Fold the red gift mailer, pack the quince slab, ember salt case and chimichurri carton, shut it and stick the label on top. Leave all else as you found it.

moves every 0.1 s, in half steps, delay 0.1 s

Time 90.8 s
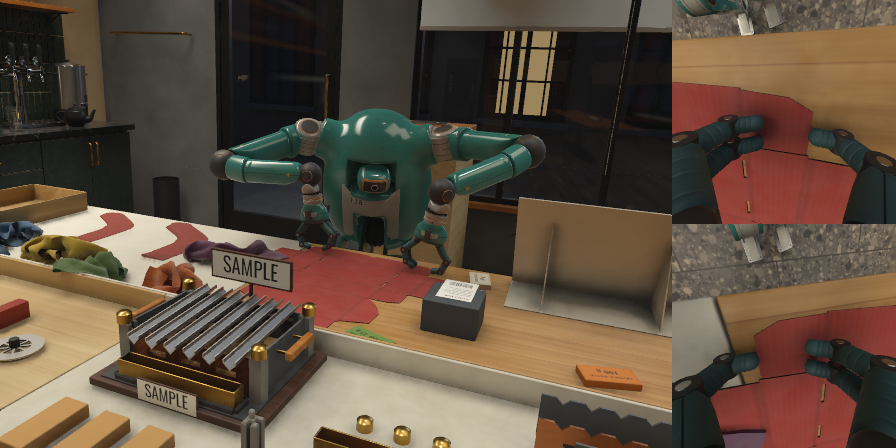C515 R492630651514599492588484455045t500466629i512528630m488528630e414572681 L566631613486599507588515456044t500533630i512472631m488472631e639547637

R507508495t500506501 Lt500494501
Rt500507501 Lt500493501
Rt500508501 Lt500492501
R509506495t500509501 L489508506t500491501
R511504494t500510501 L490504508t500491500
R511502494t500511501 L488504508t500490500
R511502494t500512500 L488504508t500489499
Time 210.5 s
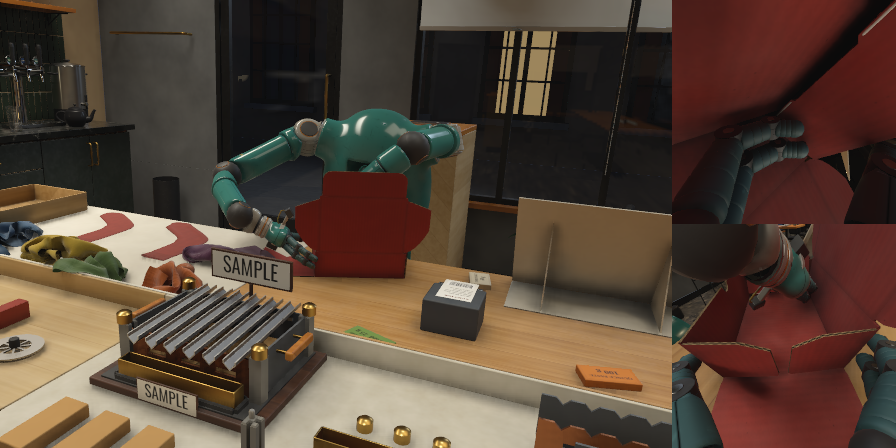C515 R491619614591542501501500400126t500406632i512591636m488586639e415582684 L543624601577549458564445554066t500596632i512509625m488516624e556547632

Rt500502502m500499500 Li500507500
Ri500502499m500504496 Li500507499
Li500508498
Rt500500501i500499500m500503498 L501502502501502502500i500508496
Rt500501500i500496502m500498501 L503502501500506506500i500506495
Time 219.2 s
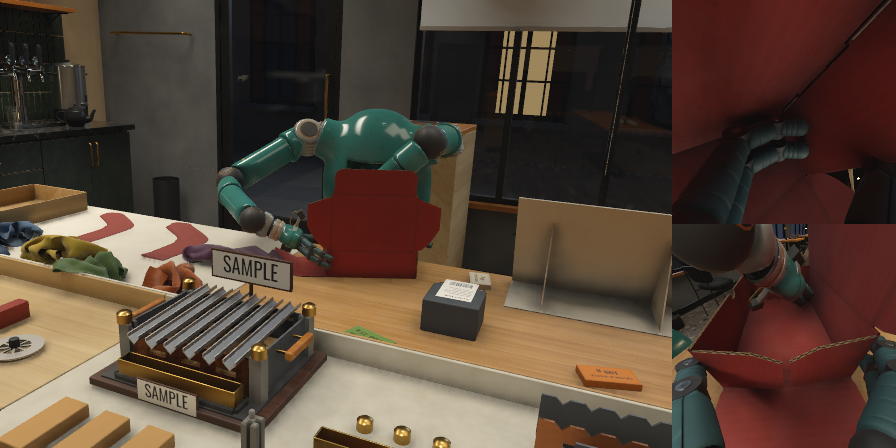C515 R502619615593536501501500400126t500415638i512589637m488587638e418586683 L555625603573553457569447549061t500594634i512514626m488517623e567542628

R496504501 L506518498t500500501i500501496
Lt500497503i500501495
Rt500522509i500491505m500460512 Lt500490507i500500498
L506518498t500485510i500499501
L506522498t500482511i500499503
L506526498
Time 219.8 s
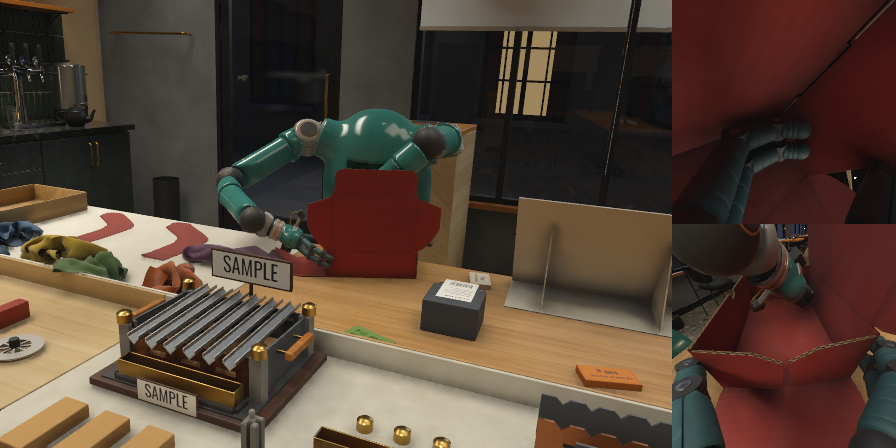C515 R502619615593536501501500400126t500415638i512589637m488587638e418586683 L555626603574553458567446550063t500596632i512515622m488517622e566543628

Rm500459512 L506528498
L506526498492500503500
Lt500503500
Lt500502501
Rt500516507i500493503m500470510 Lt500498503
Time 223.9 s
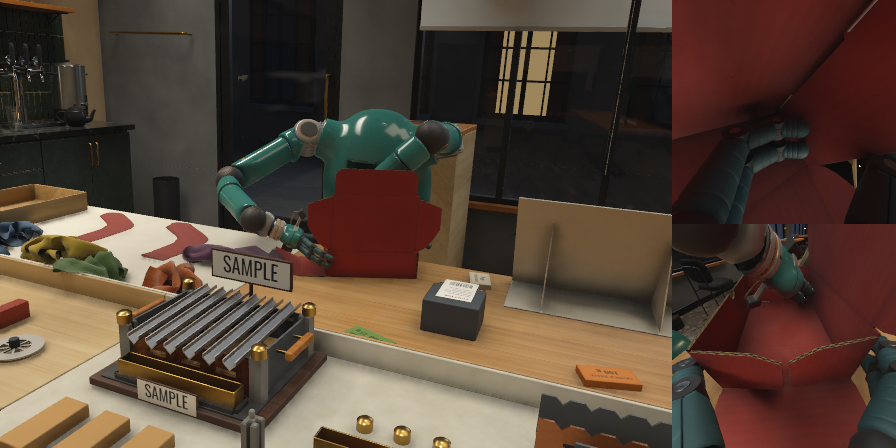C515 R502619615593536501501500400126t500412637i512590635m488588637e418586683 L553624603567556452574453547060t500593633i512515624m488517624e568538628

Lt500502499i500500501
Rt500496498i500500501m500498501 L496498499t500497504i500500502
Rt500498499i500498501 L489492500i500499502
Rt500502501i500496502m500497502 L489492500i500498502
Rt500506504
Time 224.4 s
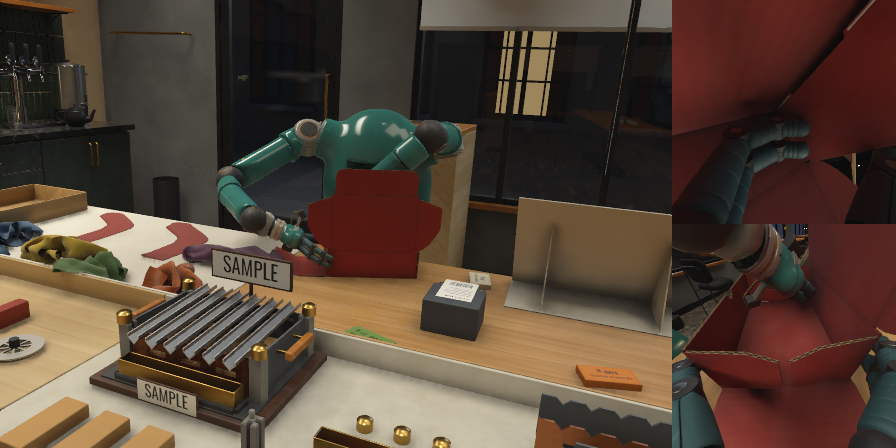C515 R502619615593536501501500400126t500409635i512591635m488589637e418586683 L551623603567556451574453548064t500597631i512515625m488517624e567538628

Rt500507504m500496502 Li500498501
Rm500495503 Li500498500
Ri500496502 Li500499499
Rt500513507i500489506m500489506 Li500500498
Rt500524510i500481509m500480509 L502504499i500501498
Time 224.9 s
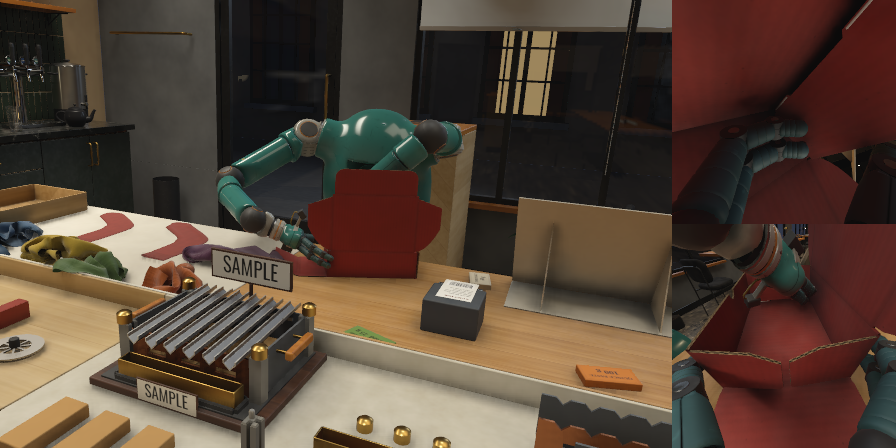C515 R502619615593536501501500400126t500413637i512589636m488588638e418586683 L551622603567556451574453548064t500596632i512513624m488517624e567538628

Rt500526510i500481509m500479509 Li500502499
Rt500527510i500480509m500477509 L500506500i500503501
Li500503503
L502504499i500501504
Li500499504
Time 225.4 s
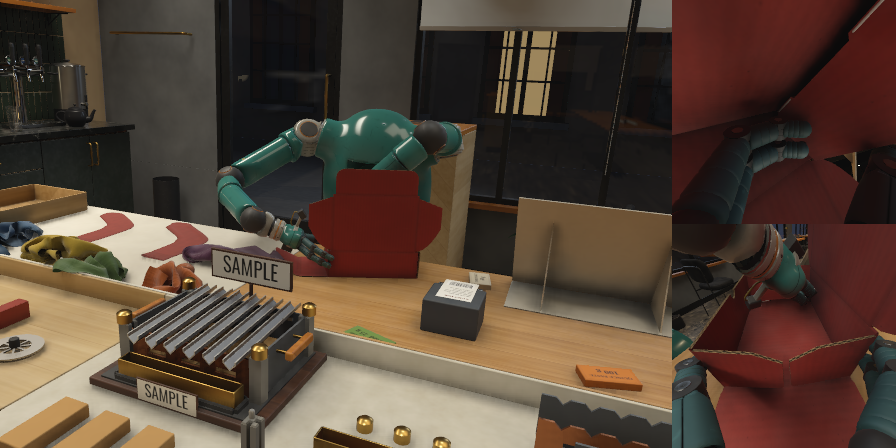C515 R502619615593536501501500400126t500415638i512588637m488587638e418586683 L551623602567556451574453548062t500596632i512516624m488517624e567539628

Li500496504
Li500493503
Li500491503
L502504499i500491501
L505504502i500494500
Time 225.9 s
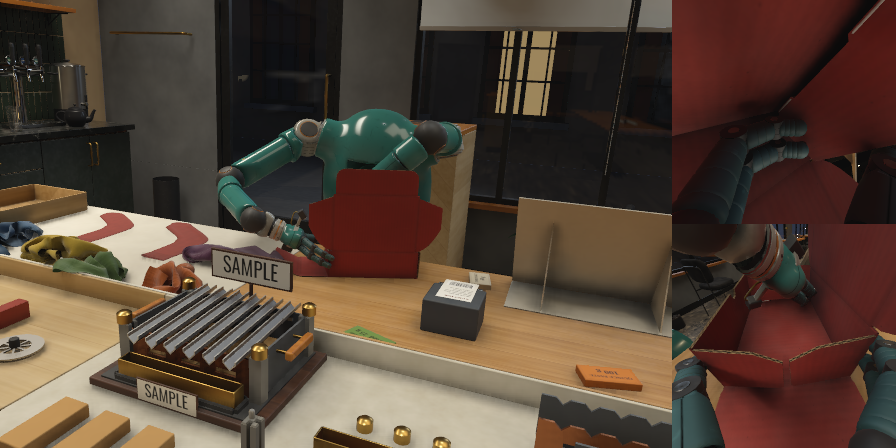C515 R502619615593536501501500400126t500415638i512588637m488587638e418586683 L551623602567556452574453548065t500596632i512511626m488517624e567539628

L510502503501500502500i500499499
L513502502i500506498
L514502504503502501500i500509499
L514502504i500509500
L516502503i500509499
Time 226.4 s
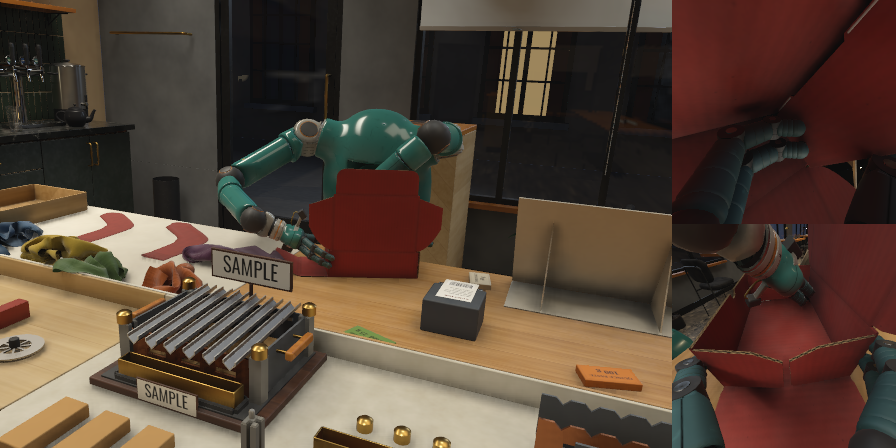C515 R502619615593536502502500400126t500415638i512588637m488587638e418586683 L554624603566557452575453547064t500596632i512512625m488517624e569538627

Li500509498
Lt500499501i500508495
Li500506493
Lt500499502i500503493
Lt500498502i500499496
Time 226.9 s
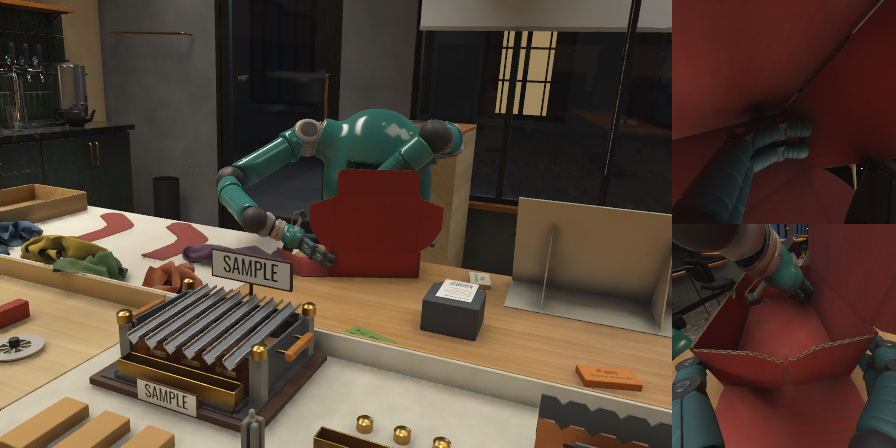C515 R503619615593536502502500400126t500415638i512588637m488587638e418586683 L555624603566558452575453547061t500596632i512518624m488517624e570538627

L504506501t500498502i500495498
L503510501t500496502i500492501
L502516499t500500499i500497504
L502518499t500499500i500500504
L503518501t500498501
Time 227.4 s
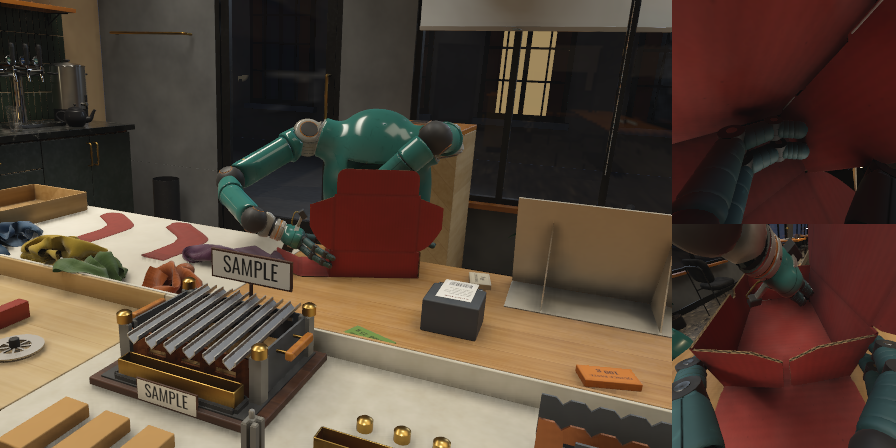C515 R503619615593536502502500400126t500415638i512588637m488587638e418586683 L555625603567557452574452546064t500596632i512512623m488517622e570539627

Rm500476509 Lt500493504
Lt500489507i500502500
L503512501497500503500t500487509
hold
L506514500494498500500
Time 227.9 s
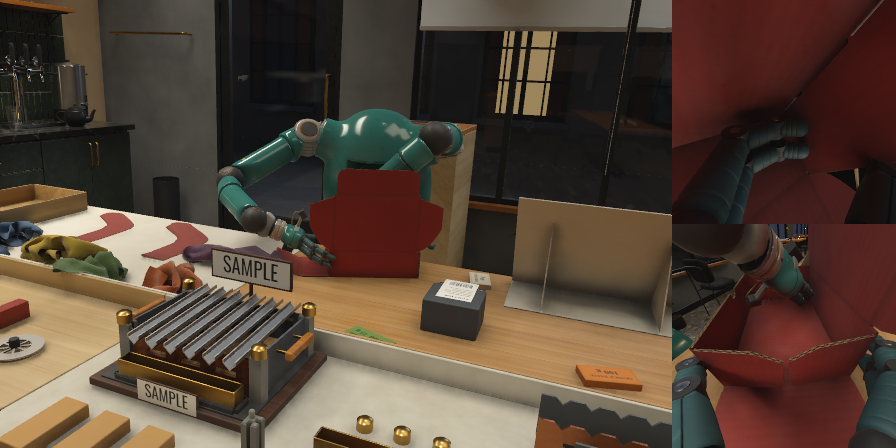C515 R503619615593536502502500400126t500415639i512588637m488587638e418586683 L555625604567558453574451545059t500591634i512514625m488517623e570539627

L508518497494494496500
L509520497494492494500
L511518496493492492500
L509518497t500507496i500501498
Lt500509495
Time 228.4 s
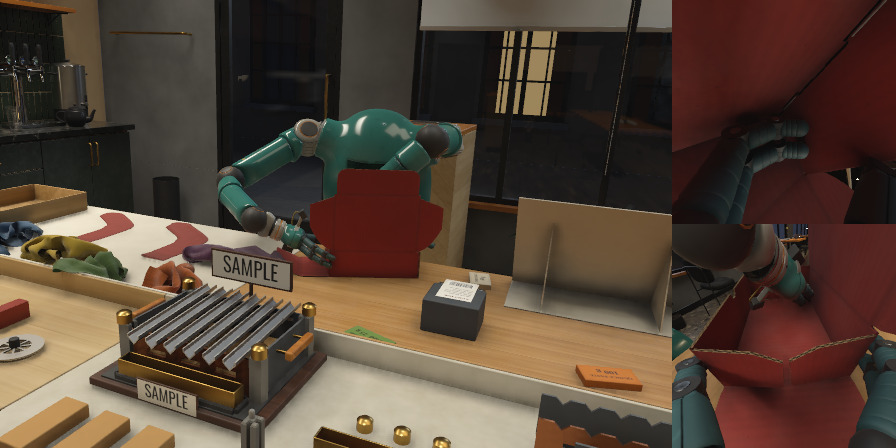C515 R503619616593536502502500400126t500415639i512588637m488587638e418586682 L557625604573553457568446550058t500591635i512514625m488517623e568541627

Li500501498
Lt500499501
Rt500521508i500483507m500479508 Lt500491507
R497502499t500509504i500493503m500492504 L506516500t500485511i500500501
R499502498t500499500i500501500m500501500 L506518500
R500502500t500499499i500501499m500501499 L506520500
L506522498t500498501
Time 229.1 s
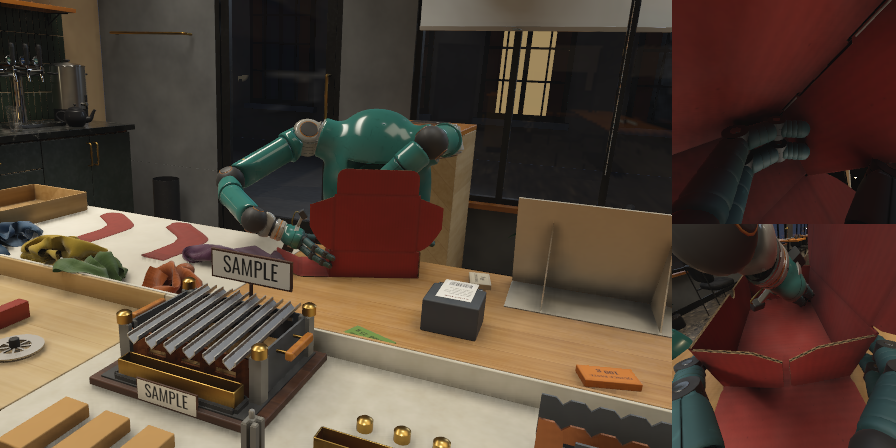C515 R503619615593536502502500400126t500414638i512589636m488588638e418586682 L557625603573553457568446550063t500596632i512515624m488517622e568542627

Rt500501500 Lt500497502
R501500497 Lt500494503
Rt500496498i500501500 Lt500489507
Rt500500501i500498501m500496502 L506518500t500485510
Rt500505503i500495503m500494503 L506518500492500503500t500486510
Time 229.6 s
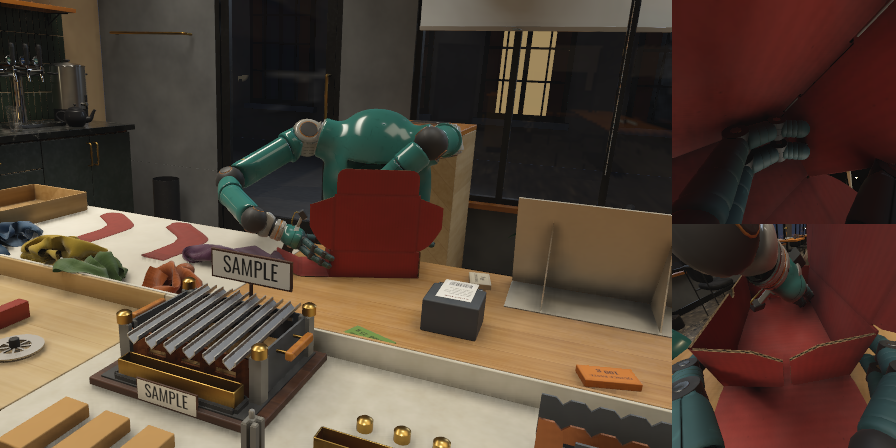C515 R503619616593536501501500400126t500412637i512590635m488589637e418586683 L557626603573553457568446550062t500595632i512515624m488517622e568543627

Rt500509505i500493504 L508522499492498501500e492508503
Ri500495503 L508526499491498499500
Rt500505503m500495503 L508528499492498501500t500503499
Rt500503502i500497502 L508528499t500499501i500499501
Rt500502501m500496503 Lt500494504
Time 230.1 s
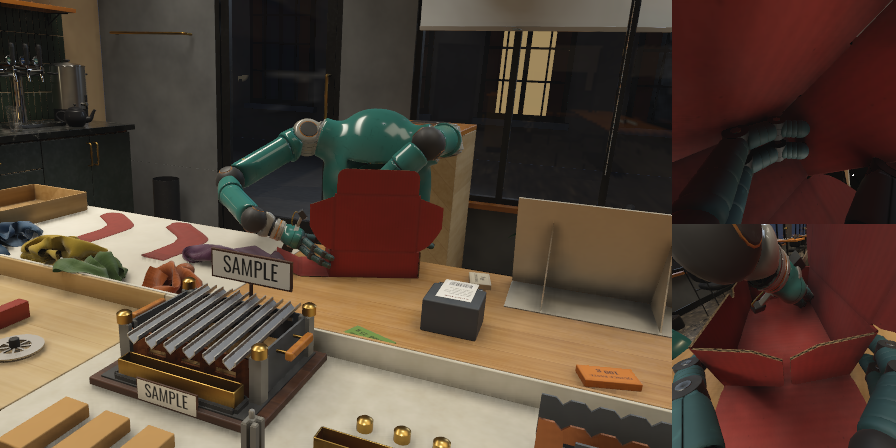C515 R502619616593536501501500400126t500414638i512589636m488588637e418586683 L557626603575551458566445551061t500594633i512515624m488517623e566543628

Rt500501501i500498502m500497502 L508524499492500503500t500486509i500498502
Rt500499500i500499501m500498501 Lt500483511i500497503
Rm500499500 Lt500483510
Rt500499499i500500499
Rt500499499m500500501
Ri500501499 L504526499491504505500
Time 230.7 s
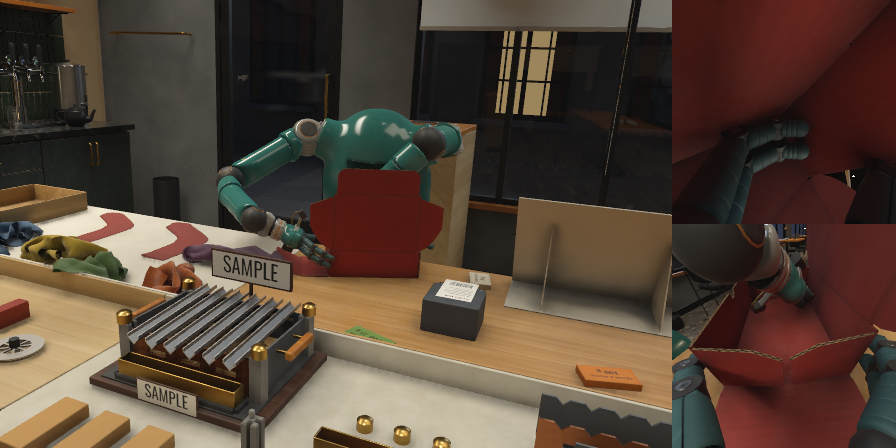C515 R503619616593536501501500400126t500411637i512590636m488588637e418586683 L557627603575552459566444550058t500590634i512514625m488517623e566543628

Ri500499501m500498501 L500528500491506510500
Ri500499501 L500528500491506510500
Lt500502500i500502499
Rm500498501 Lt500498503i500502498
Rt500501501i500498502m500497502 L504526501489500506500t500493507
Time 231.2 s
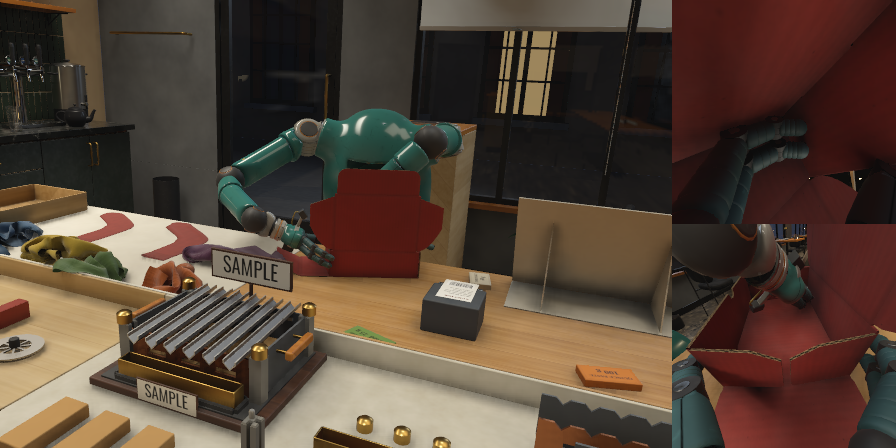C515 R503619616593536501501500400126t500411636i512591635m488588637e418586683 L556627603572554457569446548062t500594632i512513626m488517623e567542628

Rt500502501i500497502 Lt500489509i500501498
L506526500t500486510
Rt500501501i500499501 Lt500482512i500500499
Rt500499500m500498501 L506526498t500481511i500500501
L504514499t500482511
Ri500499500 L501500497t500482510
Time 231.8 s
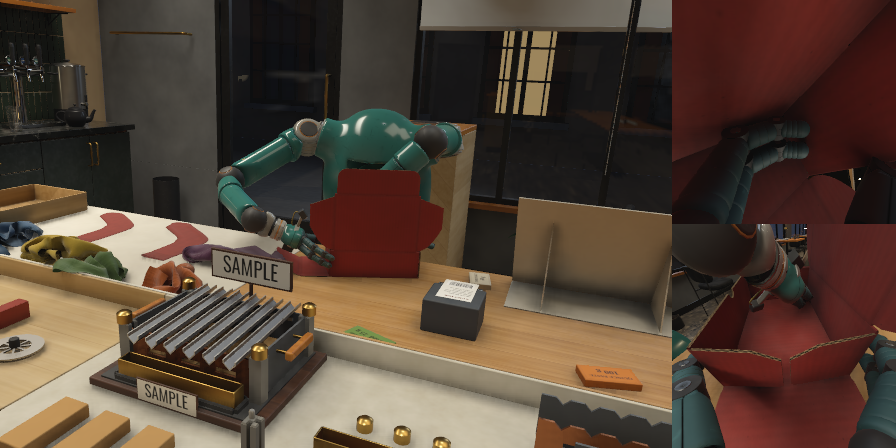C515 R503619616593536501501500400126t500410636i512591636m488588638e418586683 L556626604572554457569446548060t500592634i512514624m488517623e567542628

Rm500499501 L490490495t500484508
L479484495t500489506
L480488497t500499501
Rt500501500i500501500 Lt500511495
Lt500520488
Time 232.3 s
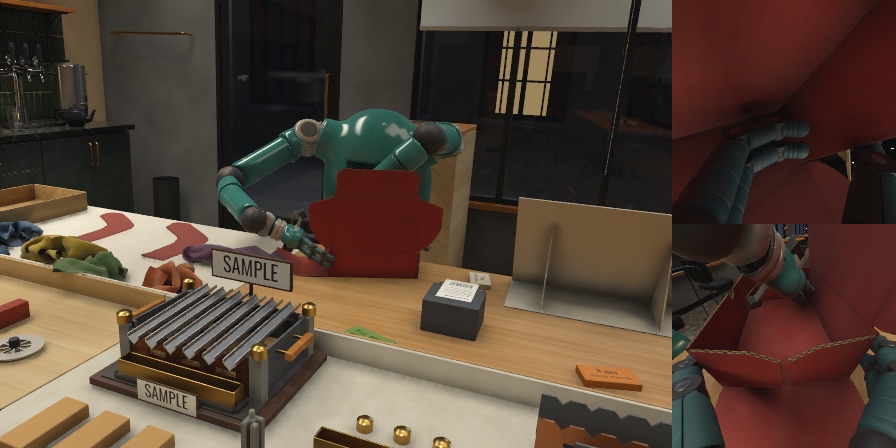C515 R503619615593536501501500400126t500409636i512590636m488589638e418586683 L553623603571554455570449550046t500579642i512514625m488517624e566540628

Ri500499500m500499500 L500500500t500519487
Ri500499501 Lt500509493
Rt500501501i500498501 L498500501t500501499
Rt500506504i500496503m500496503 L487478500503502503500
Rt500511506i500491505m500491505 L472448499509504507500
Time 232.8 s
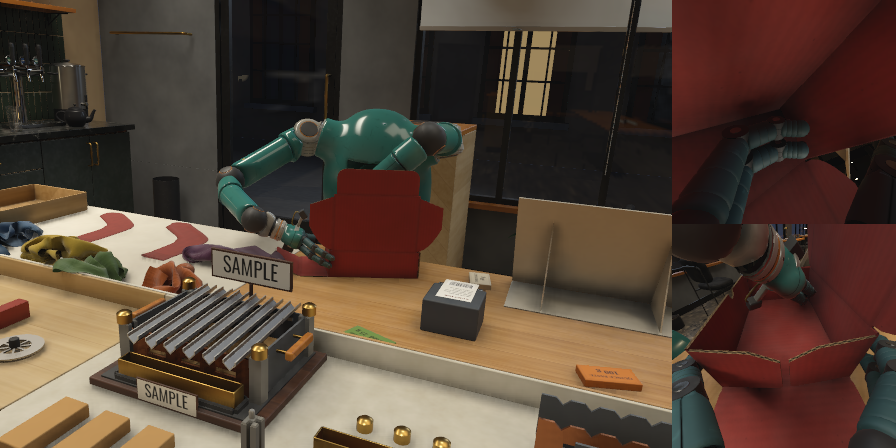C515 R503619615593536501501500400126t500410636i512590636m488588637e418586683 L553622603571554454571450550064t500597631i512514625m488517624e566540628

Rt500517508i500487506m500486506 L477428502523510517500e539430501
Rt500515507m500487506 L494424506537518527500
Rt500515507i500488506m500486506 L507428513538514535500
L511436519534506541500
L516450533527492546500
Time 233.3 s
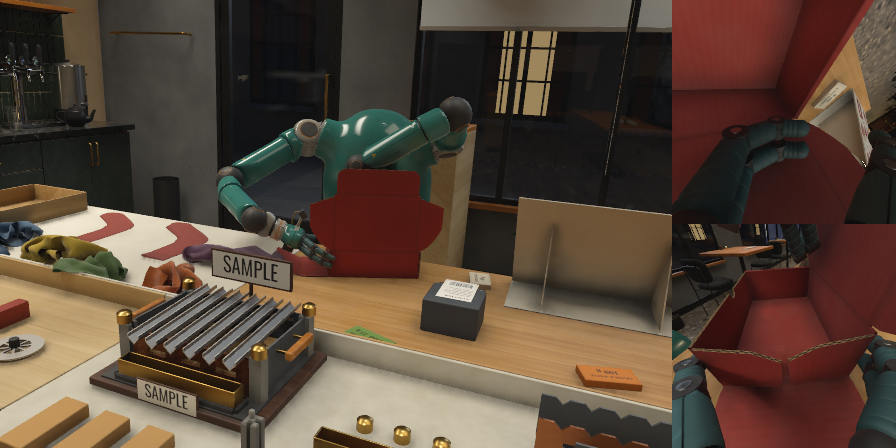C515 R503619615593536501501500400126t500414638i512588637m488586639e418586683 L550604605550579465586458530063t500596632i512514625m488517624e582522628

L522462543522480550500
L526468550520474550500e623484525
L526470550518472551500e625490535
L524470551518472551500
L525472553520472550500
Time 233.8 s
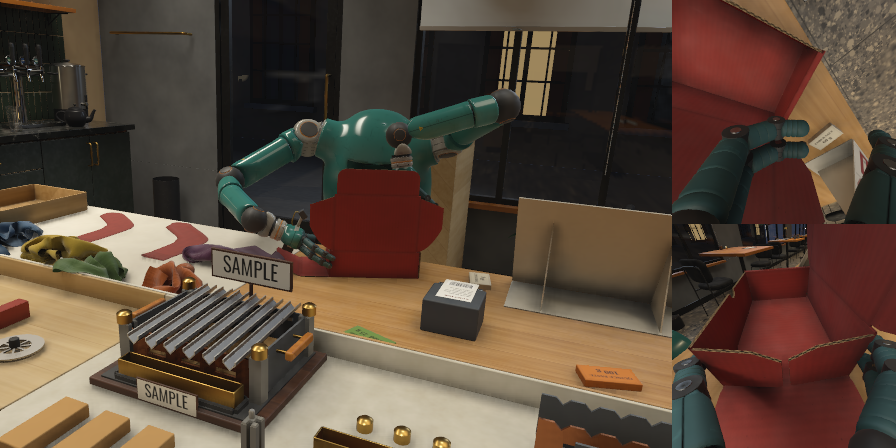C515 R503619615593536501501500400126t500414638i512588637m488586639e418586683 L555594618512598487590495542063t500596632i512514625m488517624e616516634

L525472553520472550500
L524472551518474551500
L516482533512484534500
L507494513507494513500
L500500500503498501500
